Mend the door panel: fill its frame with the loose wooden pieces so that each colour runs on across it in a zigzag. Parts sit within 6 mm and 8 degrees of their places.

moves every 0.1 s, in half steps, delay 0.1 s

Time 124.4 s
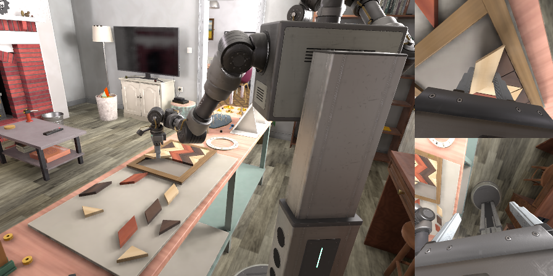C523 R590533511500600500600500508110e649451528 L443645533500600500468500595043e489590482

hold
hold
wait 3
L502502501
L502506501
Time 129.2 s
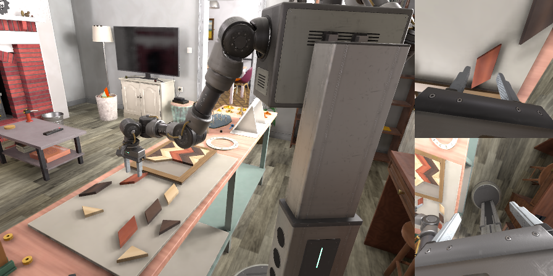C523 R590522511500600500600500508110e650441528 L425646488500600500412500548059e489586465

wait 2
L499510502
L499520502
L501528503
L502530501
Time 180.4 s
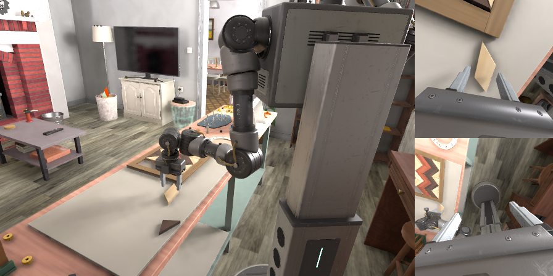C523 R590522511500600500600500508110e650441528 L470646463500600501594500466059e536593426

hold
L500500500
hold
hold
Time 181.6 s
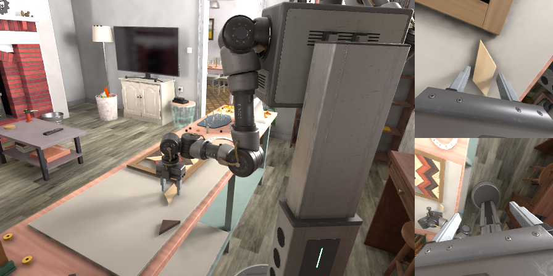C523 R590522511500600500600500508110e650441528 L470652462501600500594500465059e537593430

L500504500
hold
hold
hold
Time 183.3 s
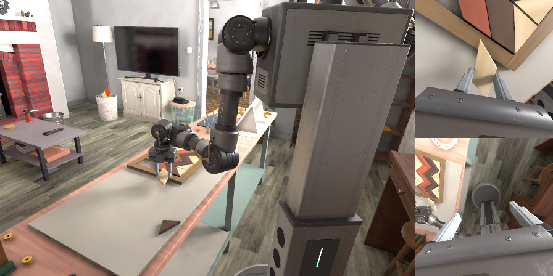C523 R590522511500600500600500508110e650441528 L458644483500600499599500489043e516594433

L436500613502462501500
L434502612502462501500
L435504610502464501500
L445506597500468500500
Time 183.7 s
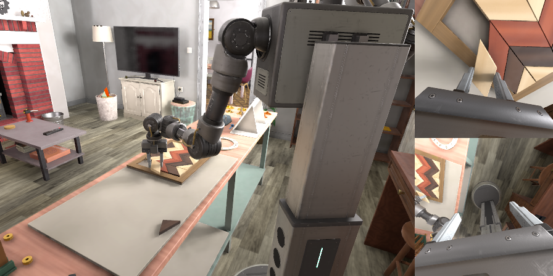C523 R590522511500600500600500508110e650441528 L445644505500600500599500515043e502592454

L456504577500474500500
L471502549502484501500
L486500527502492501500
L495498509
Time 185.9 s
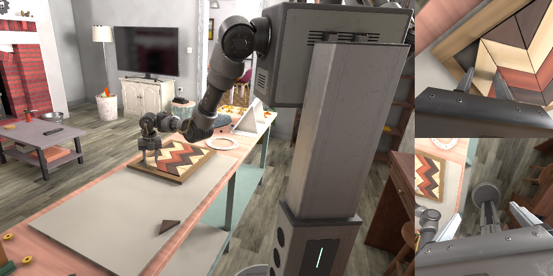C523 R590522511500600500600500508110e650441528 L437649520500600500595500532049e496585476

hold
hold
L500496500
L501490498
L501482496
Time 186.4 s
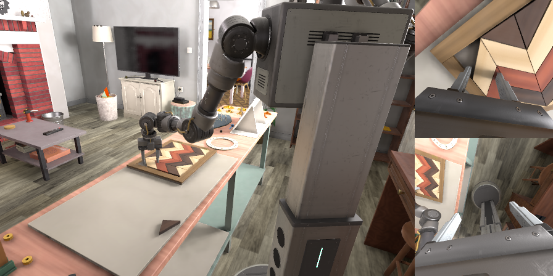C523 R590522511500600500600500508110e650441528 L437648520500600500595500532056e495585476

L502478490500496500500
L504478472500484500500
L509484452500474500500
L508492460501480498500e506516455
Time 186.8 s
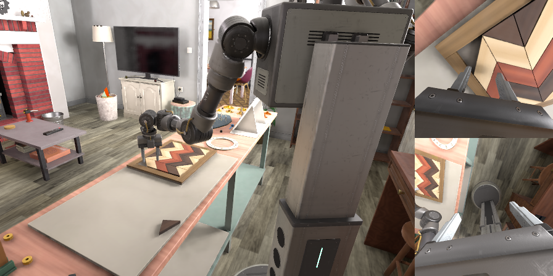C523 R590522511500600500600500508110e650441528 L437644518500600500593500536056e495586472

L505496481501490498500e511512472
Le513508483
hold
Le512506490
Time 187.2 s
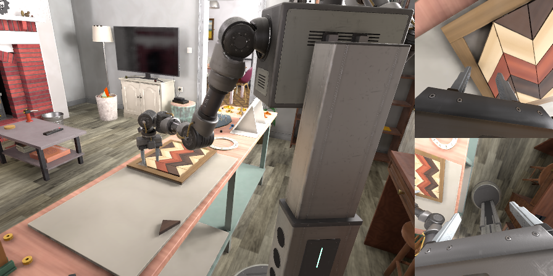C523 R590522511500600500600500508110e650441528 L438643512500600500590500544056e496588465

hold
hold
Le510502497
hold
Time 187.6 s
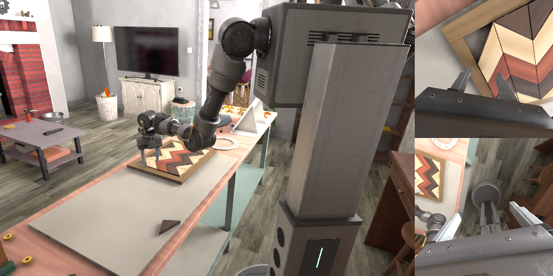C523 R590522511500600500600500508110e650441528 L438643512500600500590500544056e498589464

L500500500
hold
Le497498507
Le494496511
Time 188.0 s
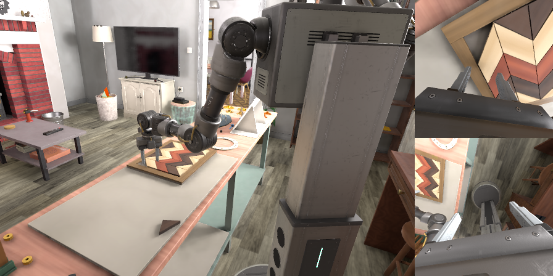C523 R590522511500600500600500508110e650441528 L438643512500600500590500544056e499589464

Le491494514
Le485492518
L501500498500500500503e480490520
L506500466500482500500e500504478
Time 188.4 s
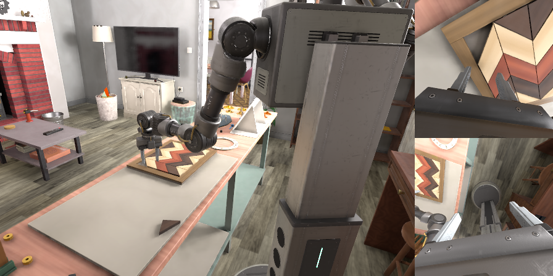C523 R590522511500600500600500508110e650441528 L438643512500600500590500544056e499589464

L518500419499458502500e535522441
L527502378499438502500e572522480
L530498364500430500500e584518497
L538500348500420500500e592514505
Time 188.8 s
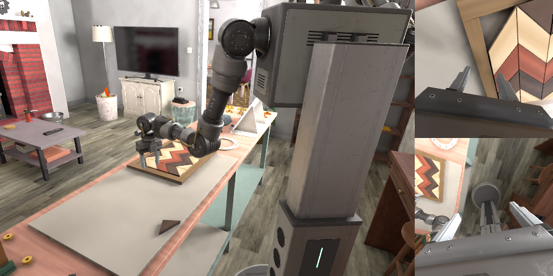C523 R590522511500600500600500508110e649441528 L440643502500600500579500561059e503592457

L554508315497406501500e607516482
L558508317496406500500e602512474
L548500354497420501500
L544498371500428500500
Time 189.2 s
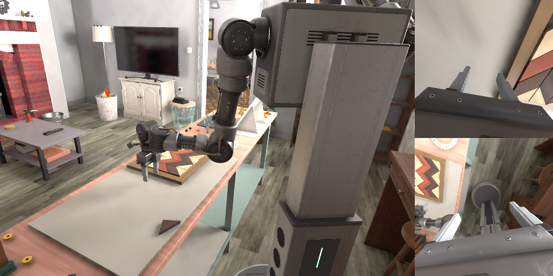C523 R590522511500600500600500508110e650441528 L447643474500600500538500592059e520594456

L545500374500428500500
L548502377498430499500
L551504376498428499500e544496502
L554506373498428499500e528494523
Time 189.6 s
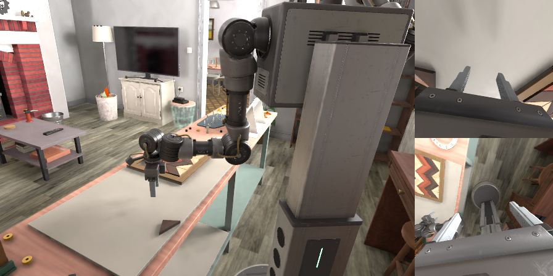C523 R590522511500600500600500508110e650441528 L457643449500600501491499600059e532594454

L556510378500428500500e508494535
L553512392500438500500e501496526
L545512408498446499500
L530508437498462499500
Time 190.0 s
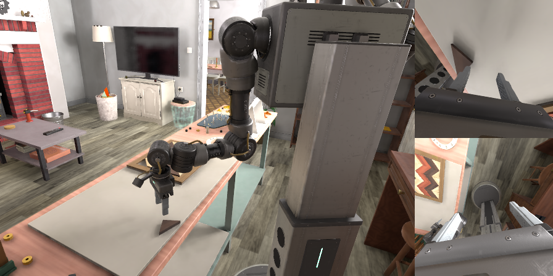C523 R590522511500600500600500508110e649441528 L468645426500600501446499584059e535593460

L516504463498478499500
L506502485500490500500
hold
hold
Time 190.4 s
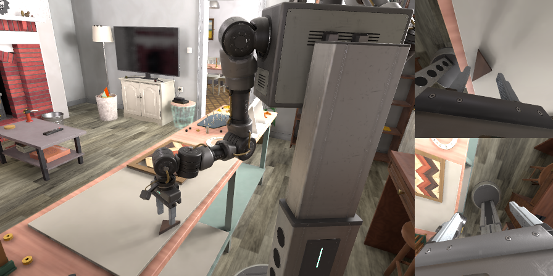C523 R590522511500600500600500508110e650441528 L472646417500600500431500573059e535593459

hold
L500500500
hold
hold
L500510500
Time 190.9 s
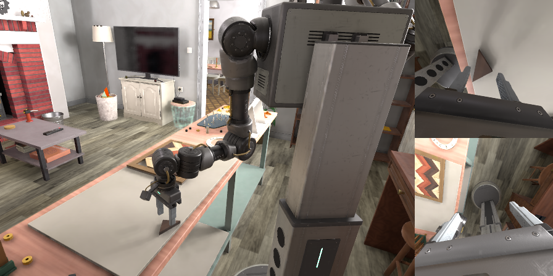C523 R590522511500600500600500508110e650441528 L472646416500600500431500573059e535593459

L500520500
L500528500e502502490
L500528500e499502491
L500522500e498502493
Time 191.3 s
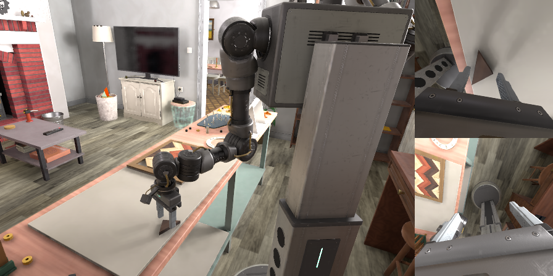C523 R590522511500600500600500508110e650441528 L472650417500600500431500573059e536593458

L500512500500502500480
hold
hold
hold
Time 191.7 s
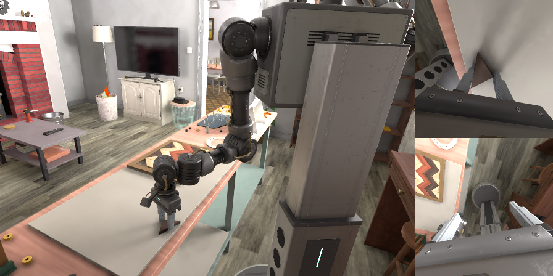C523 R590522511500600500600500508110e650441528 L472653416500600500432500573043e536594457

L500498500
L500490500500500500495
L500480500
L499468504500498500500
L496460509500496500500
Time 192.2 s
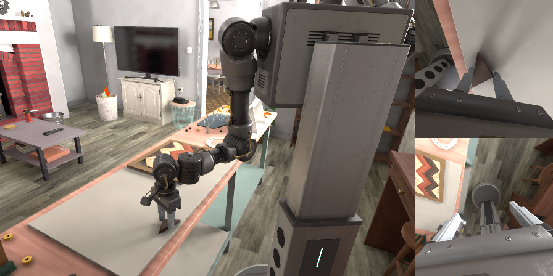C523 R590522511500600500600500508110e650441528 L472651417500600500432500573043e535593458

L486464527500490500500
L472472552500484500500
L456484582500474500500e505502487
L444492603500468500500e500504477
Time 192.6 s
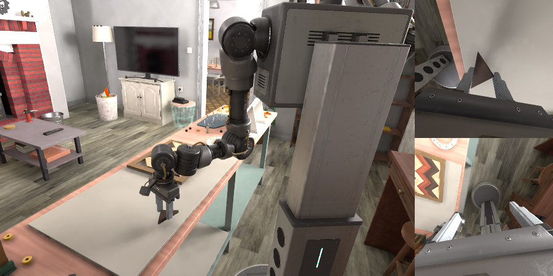C523 R590522511500600500600500508110e650441528 L469644422500600500427500569043e534593461

L435498621502462501500e486506469
L434500625502460501500e471506468
L434502629502458501500e456506475
L436502632502458501500e441504480
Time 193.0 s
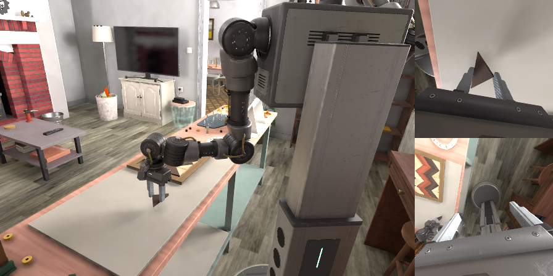C523 R590522511500600500600500508110e650441528 L458643443500600500413501550043e533594454

L436500632502460501500e431502491
L438498632502460501500e422498503
L440498631502460501500e416494513
L441500634502458501500e412488525
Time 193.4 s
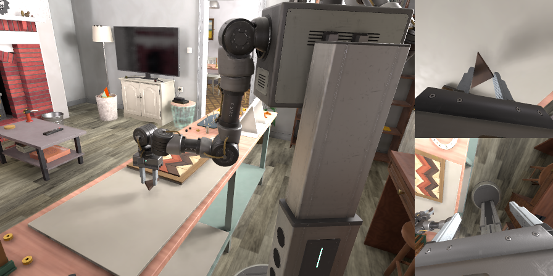C523 R590522511500600500600500508110e650441528 L446643469501600499403501524043e520595451

L441500634502458501500e409482537
L443502635502458501500e409476549
L446502633501460503500
L448504632501460503500
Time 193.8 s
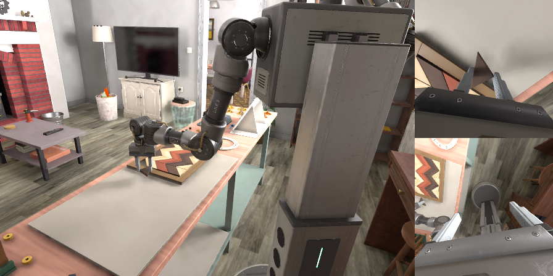C523 R590522511500600500600500508110e650441528 L435644494501600499400501496043e502592457

L453504619502464501500
L461504599502472501500
L472502564502482501500
L485500533501490503500
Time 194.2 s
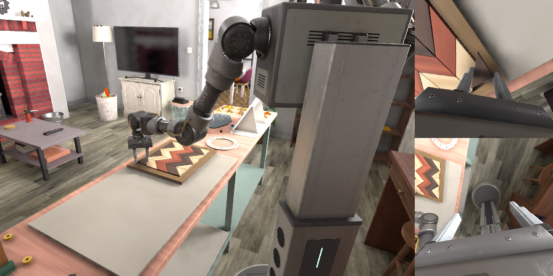C523 R590522511500600500600500508110e650441528 L426645517501600499404501473043e488584471

L493498512
hold
hold
hold
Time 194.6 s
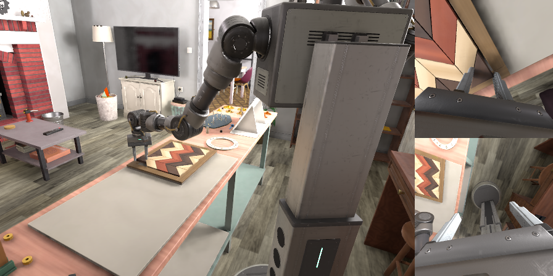C523 R590522511500600500600500508110e650441528 L424645521500600500405500469043e485581474

hold
hold
hold
L503502499
L503506499500498500500
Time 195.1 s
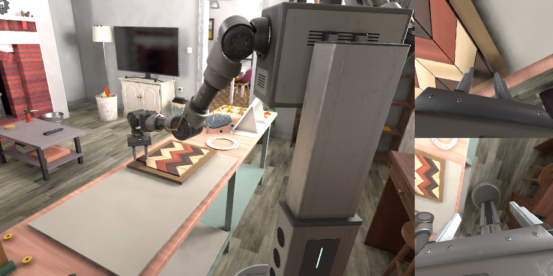C523 R590522511500600500600500508110e650441528 L424645522500600500405500469043e485581474

L503510499
L500512500
L500512500
L500510500
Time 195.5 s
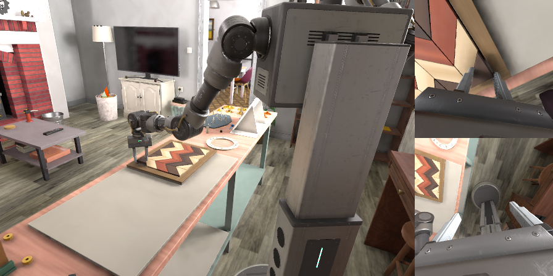C523 R590522511500600500600500508110e650441528 L425647521500600500405500468043e485581474

L500506500
hold
L500500500
L500500500500500500514
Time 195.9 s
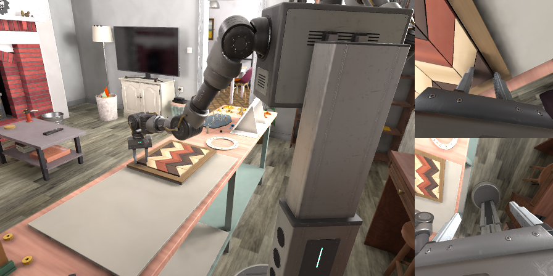C523 R590522511500600500600500508110e650441528 L424648521500600500405500468043e485581474

hold
hold
hold
hold
L503494499
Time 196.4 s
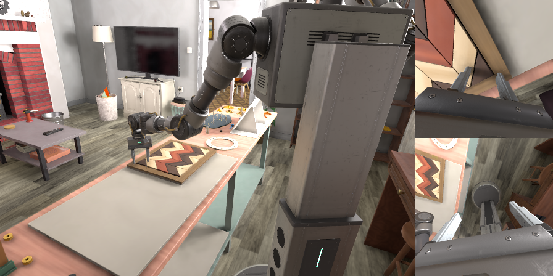C523 R590522511500600500600500508110e650441528 L424649521500600500405500468057e485581474

L506484496500500500523
L513458488
L522430481
L531400475
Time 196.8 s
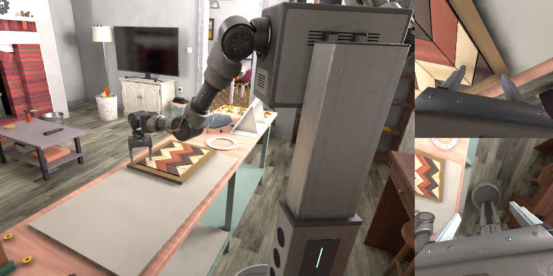C523 R590522511500600500600500508110e650441528 L425645521500600500405500468080e487582473

L536384473e529516485
L533388474
L530408477
L521440484
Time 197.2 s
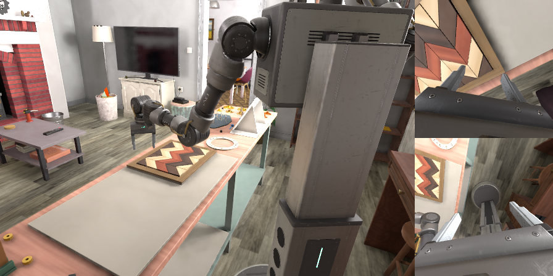C523 R590522511500600500600500508110e650441528 L431624516499600500405499468080e492586469

L512468492
hold
hold
hold
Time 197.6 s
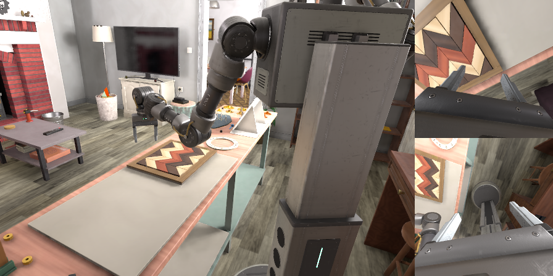C523 R590522511500600500600500508110e650441528 L434616514500600500405500468080e493586469

hold
hold
hold
hold
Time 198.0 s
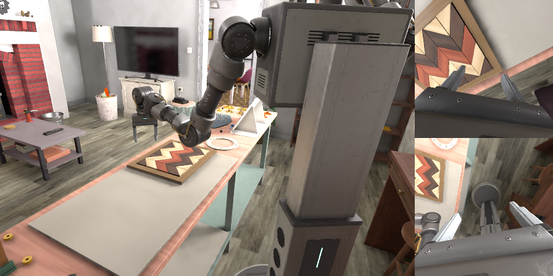C523 R590522511500600500600500508110e650441528 L434616514500600500405500468080e493586469

hold
hold
hold
hold
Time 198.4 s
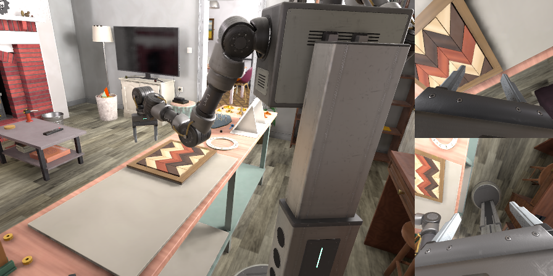C523 R590522511500600500600500508110e650441528 L434616514500600500405500468080e493586469

done
